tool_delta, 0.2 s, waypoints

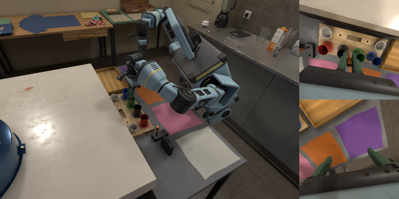R -21 597 1227, 0 100 0, -27 0 96, 110. L -64 627 775, -8 100 -5, -48 1 88, 15. Base. Camera 1604, 5 65 76, 100 -7 0

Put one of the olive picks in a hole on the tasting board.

R500500500 L518536502500501500494 B500500500
